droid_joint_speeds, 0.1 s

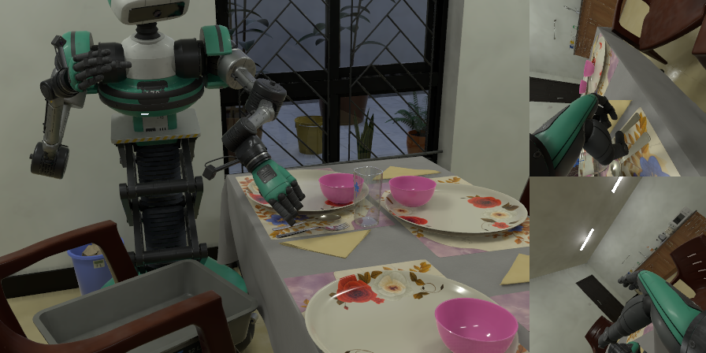R joints 34 18 -6 127 49 -36 69, 558 -79 1114, 30 95 13, 90 -32 29, 96, tips 15 -12 123, 21 106 124, 4 106 125, -13 107 122, -28 104 102. L joints 83 21 -67 52 22 -71 28, 753 259 771, -2 50 -87, -100 -4 0, 12, tips 17 -28 106, 18 -67 107, 6 -44 75, -10 -40 66, -21 -39 59. Torso joints 150. Camera 1839 -28 1249, -93 20 -32, 22 98 -3

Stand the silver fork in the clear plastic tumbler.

[0.00, 0.00, 0.00, 0.00, 0.00, 0.00, 0.00, 0.00, 0.000, 0.000, 0.000, 0.000, 0.000, 0.000, 0.000, 0.000, 0.000, 0.000, 0.000, 0.000, 0.000, 0.000, 0.000, -0.04, 0.01, 0.00, -0.01, -0.02, 0.04, 0.02, 0.87, 0.000, 0.000, 0.000, 0.000, 0.000, 0.000, 0.000, 0.000, 0.000, 0.000, 0.000, 0.000, 0.000, 0.000, 0.000, 0.000]
